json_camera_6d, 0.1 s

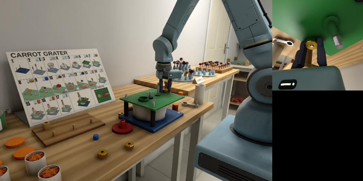R 116 -4 821, -2 96 28, -98 3 -17, 25. Camera 328, 2 -96 -28
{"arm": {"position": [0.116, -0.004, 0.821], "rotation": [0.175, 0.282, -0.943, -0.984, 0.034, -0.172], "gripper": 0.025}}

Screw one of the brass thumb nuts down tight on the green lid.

{"arm": {"position": [0.117, -0.006, 0.825], "rotation": [-0.316, 0.258, -0.913, -0.948, -0.108, 0.298], "gripper": 0.017}}
